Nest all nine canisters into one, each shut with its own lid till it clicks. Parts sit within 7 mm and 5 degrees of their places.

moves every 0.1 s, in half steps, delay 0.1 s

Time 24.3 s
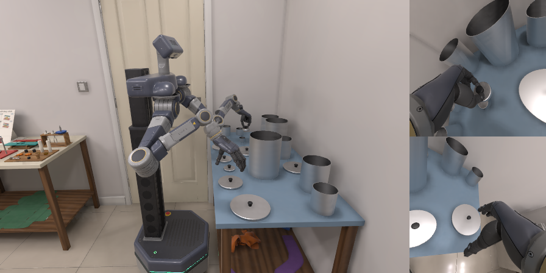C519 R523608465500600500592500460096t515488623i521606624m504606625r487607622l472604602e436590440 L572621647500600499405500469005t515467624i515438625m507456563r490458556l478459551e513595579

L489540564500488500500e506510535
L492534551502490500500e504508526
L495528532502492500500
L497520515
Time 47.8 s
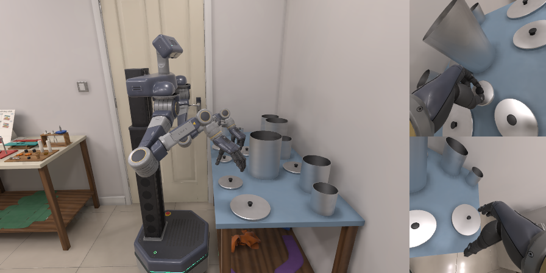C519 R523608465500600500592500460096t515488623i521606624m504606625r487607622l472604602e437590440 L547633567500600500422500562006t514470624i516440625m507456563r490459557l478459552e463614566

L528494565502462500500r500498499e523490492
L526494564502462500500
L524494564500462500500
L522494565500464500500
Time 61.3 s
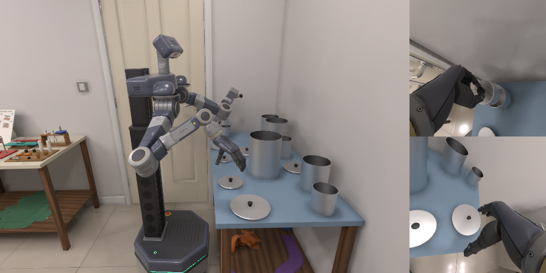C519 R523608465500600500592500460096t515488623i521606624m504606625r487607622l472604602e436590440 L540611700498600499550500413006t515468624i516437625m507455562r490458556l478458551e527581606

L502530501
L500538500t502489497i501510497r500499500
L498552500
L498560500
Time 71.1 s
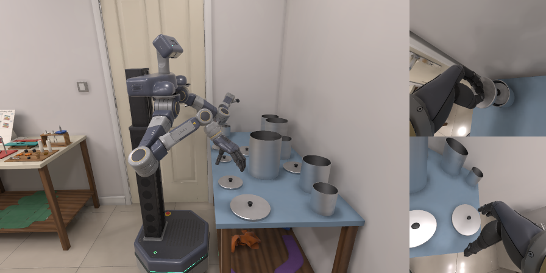C519 R523608465500600500592500460096t515488623i521606624m504606625r487607622l472604602e436590440 L534621699500600500549500413012t516468623i523441625m506441625r490457556l478458551e523587603

L499504502
L498504500
hold
hold
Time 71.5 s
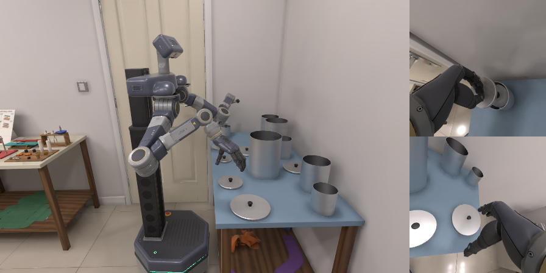C519 R523608465500600500592500460096t515488623i521606624m504606625r487607622l472604602e436590440 L534622700500600501550501413012t516468623i523441625m506441625r490457556l478458551e523588603

hold
L515506492507500504500
L532512486516500508500
L539514482521500511500
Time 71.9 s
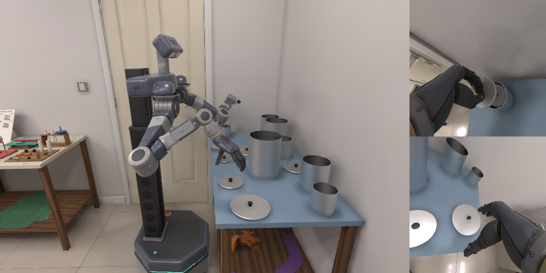C519 R523608465500600500592500460096t515488623i521606624m504606625r487607622l472604602e436590440 L536623699498600504550505413012t516468623i523441625m506441625r490457556l478458551e522589603

L536514485521500509500
L520514491512500505500
L506512499
L498510500
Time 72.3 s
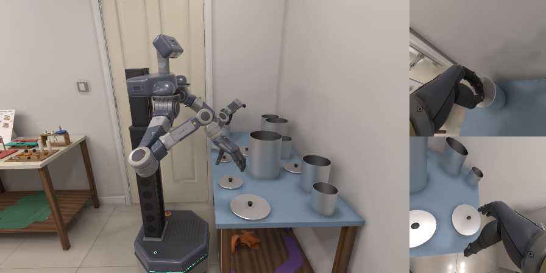C519 R523608465500600500592500460096t515488623i521606624m504606625r487607622l472604602e436590440 L542626697492598516549518415012t516468623i523441625m506441625r490457556l478458551e519594599

L496510501
L495504505
L494500510
L494500510
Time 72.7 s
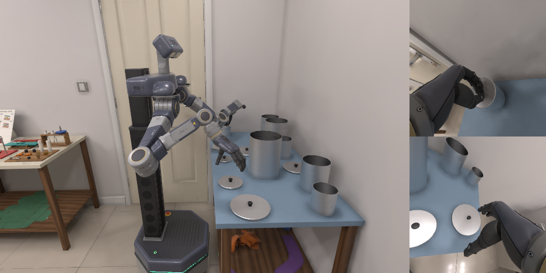C519 R523608465500600500592500460096t515488623i521606624m504606625r487607622l472604602e436590440 L542627698492598516549518415012t516468623i523441625m506441625r490457556l478458551e518595600

L492500510
L492502510493500496500
L494504510486500491500
L494506508483500490500e518474514
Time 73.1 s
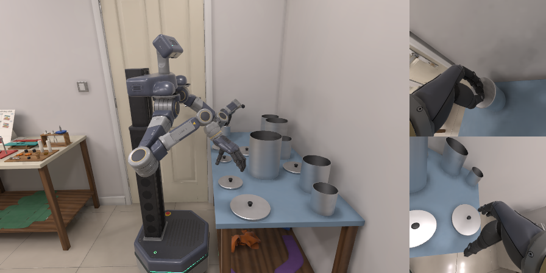C519 R523608465500600500592500460096t515488623i521606624m504606625r487607622l472604602e436590440 L541628699494599512550513414012t516468623i523441625m506441625r490457556l478458551e519594601

L493508506483500490500t499485495
L499506502488500493500
L500504498493500496500
hold
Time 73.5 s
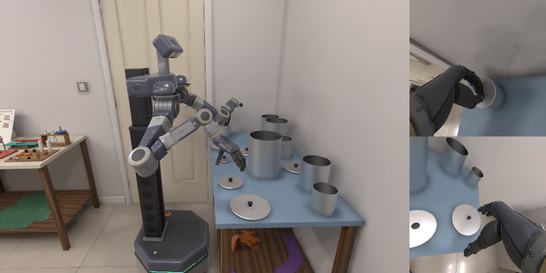C519 R523608465500600500592500460096t515488623i521606624m504606625r487607622l472604602e436590440 L541630700500600502550501414012t515468623i523441625m506441625r490457556l478458551e522589604

hold
L498500500
L498500500
hold
L498504500
L498508500
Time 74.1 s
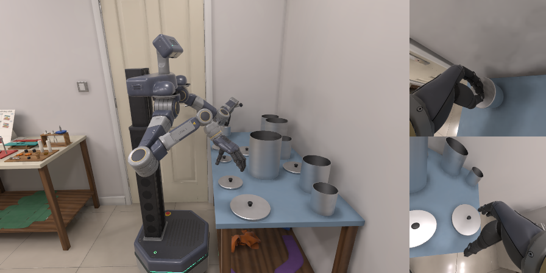C519 R523608465500600500592500460096t515488623i521606624m504606625r487607622l472604602e436590440 L541630700501600501550500414012t515468623i523441625m506441625r490457556l478458551e522589604

L498512500
L498516500
L498520500
L498526500
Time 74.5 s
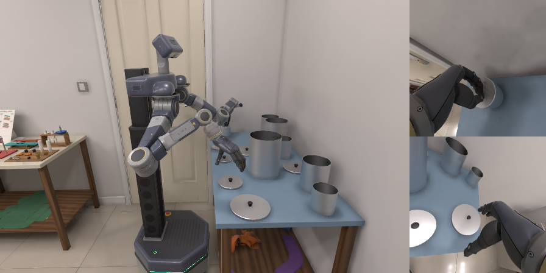C519 R523608465500600500592500460096t515488623i521606624m504606625r487607622l472604602e436590440 L541630700501600502550501413012t515468623i523441625m506441625r490457556l478458551e522590604

L498530500
L498534500t502485495
L498538500
L501504506500500500500
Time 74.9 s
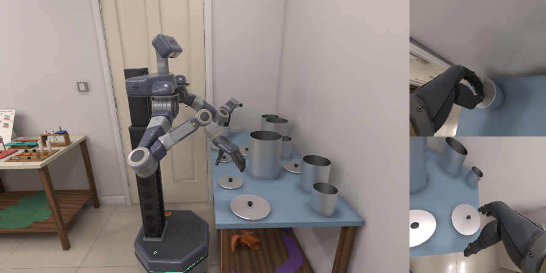C519 R522609464500600500592500460096t515488623i521606624m504606625r487607622l472604602e436590440 L541631700502600502550501413012t515468623i523441625m506441624r490457556l478458551e522590605

hold
hold
hold
hold
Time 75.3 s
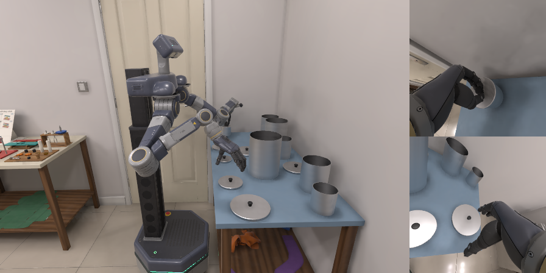C519 R523608465500600500592500460096t515488623i521606624m504606625r487607622l472604602e436590440 L541631701502600502550501413012t515468623i523441625m506441624r490457556l478458551e522590605

hold
L498500499
L498492499
L498480500
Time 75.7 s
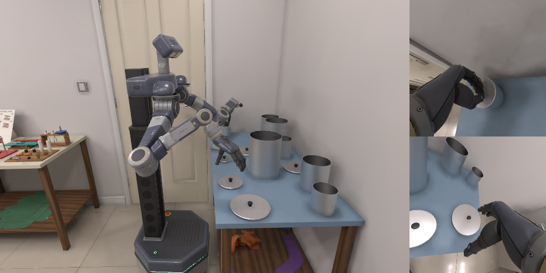C519 R523608465500600500592500460096t515488623i521606624m504606625r487607622l472604602e436590440 L541630700502600502550501413012t515468623i523441625m506441624r490457556l478458551e522590605

L498468500
L503456497500504500500
L513448493500510500500
L525440486500518500500e515470486
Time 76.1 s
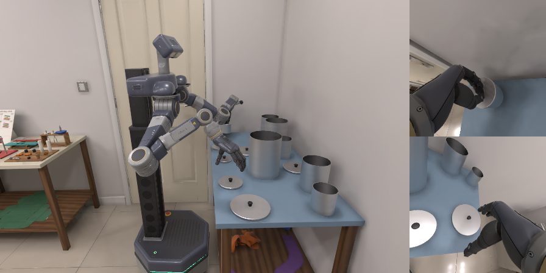C519 R523608465500600500592500460096t515488623i521606624m504606625r487607622l472604602e436590440 L542623700502600502548501412012t515468623i523441625m506441624r490457556l478458551e523588605

L537434481500526500500
L543430475500530500500
L547426474500532500500
L549424474500534500500
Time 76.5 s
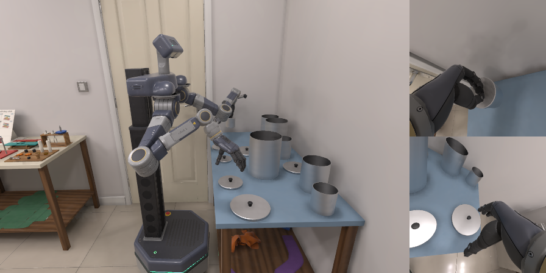C519 R523608465500600500592500460096t515488623i521606624m504606625r487607622l472604602e436590440 L551609695502600502530501405012t515468623i523441625m506441624r490457556l478458551e526582601

L549424474500534500500e516454488
L549424474500534498500
L549424474500534498500
L549424474500532500500
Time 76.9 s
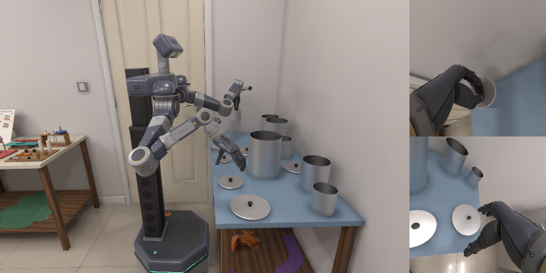C519 R523608465500600500592500460096t515488623i521606624m504606625r487607622l472604602e436590440 L562592689502600501504501400012t515468623i523441625m506441624r490457556l478458551e529572598

L550424476500532500500
L548424476500534498500t500485495e511444502
L546426477500534498500e508444500
L540436478500528500500e507448504
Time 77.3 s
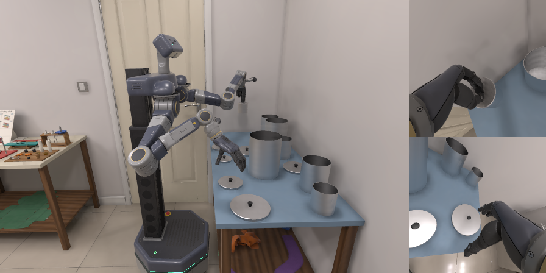C519 R523608465500600500592500460096t515488623i521606624m504606625r487607622l472604602e436590440 L574576684503600500479501402012t515468623i523441625m506441624r490457556l478458551e531562598

L531448482500522500500
L522462489500516498500
L513476493500510498500
L503488497
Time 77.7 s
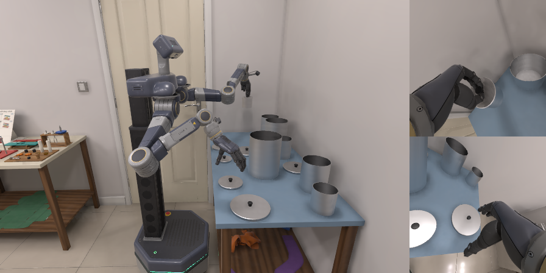C519 R523608465500600500592500460096t515488623i521606624m504606625r487607622l472604602e436590440 L580566680502600500464501407012t515468623i523441625m506441624r490457556l478458551e532553599

L500496500
hold
hold
hold
B500497494
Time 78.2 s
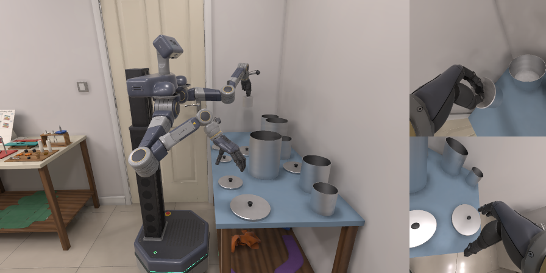C519 R523608465500600500592500460096t515488623i521606624m504606625r487607622l472604602e436590440 L581565680503600500463501407012t515468623i523441625m506441624r490457556l478458551e532552599

B501491483
B502484471
B502477461
B502471451
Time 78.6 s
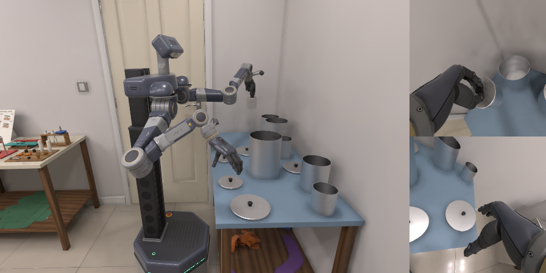C519 R517608456500600499589500455096t515488623i521606624m504606625r487607622l472604602e431590436 L589565667503600499458500409012t515468623i523441625m506441624r490457556l478458551e535552591

B503467442
B503463435
B502460430
B502458426
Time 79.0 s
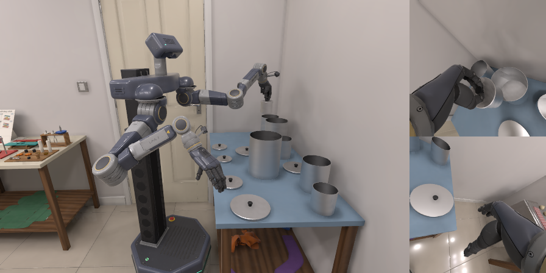C519 R497608426500600500579500439096t515488623i521606624m504606625r487607622l472604602e410590424 L606565621502600499442501419012t515468623i523441625m506441624r490457556l478458551e539552559

B502457423
B502456423
B502457425
B503460429
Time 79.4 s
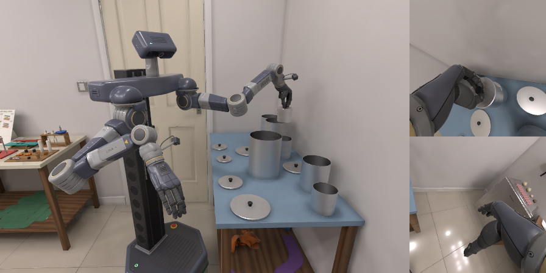C519 R464608396500600500563500422096t515488623i521606624m504606625r487607622l472604602e379590415 L615565560502600499424501435012t515468623i523441625m506441624r490457556l478458551e536552516

B503463434
B502467441
B502472450
B502477459
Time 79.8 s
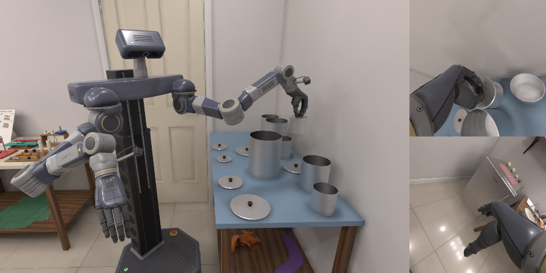C519 R432609377500600500547500412096t515488623i521606624m504606625r487607622l472604602e351590412 L612565508502600498413501450012t515468623i523441625m506441624r490457556l478458551e525552479

B501483470
B501489481
hold
hold
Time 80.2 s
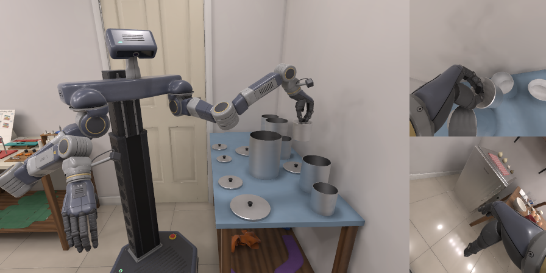C519 R417608372500600500539500408096t515488623i521606624m504606625r487607622l472604602e338590413 L607565487502600498409501458012t515468623i523441625m506441624r490457556l478458551e517552463

hold
hold
hold
hold
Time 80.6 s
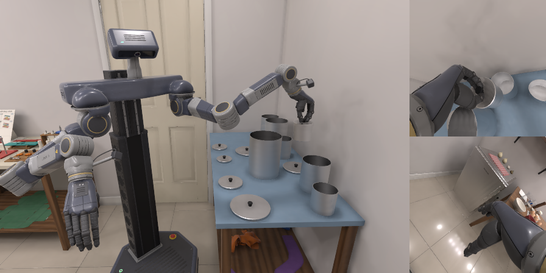C519 R419608372500600500540500408096t515488623i521606624m504606625r487607622l472604602e338590413 L608565489502600498409501457012t515468623i523441625m506441624r490457556l478458551e517552463

hold
hold
hold
L504508491500506500500
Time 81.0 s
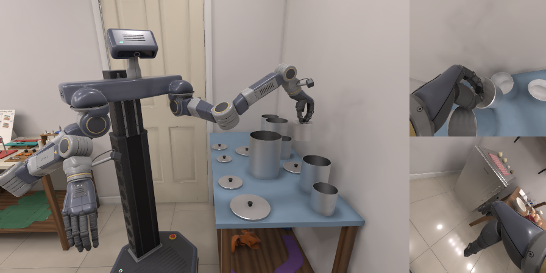C519 R418608372500600500540500408096t515488623i521606624m504606625r487607622l472604602e338590413 L608565488502600498409501458012t515468623i523441625m506441624r490457556l478458551e517552463

L509518475500514500500
L516530458500520500500
L521538447500526500500
L524546434500532500500
